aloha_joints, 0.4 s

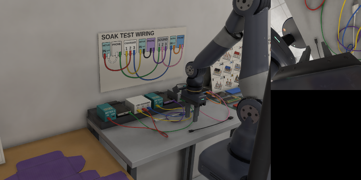R joints -5 18 121 0 41 -83, 343 26 77, 0 0 -100, 100 -4 0, 40. Torso joints 524. Base. Camera -379 798 591, 78 -51 -35, -54 -84 1
[-0.088, 0.320, 2.105, 0.004, 0.718, -1.442, 0.36, 0.524, 0.000, 0.000, 0.000]

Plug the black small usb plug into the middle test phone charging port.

[-0.068, 0.393, 2.128, 0.003, 0.622, -1.408, 0.17, 0.524, 0.000, 0.000, 0.000]
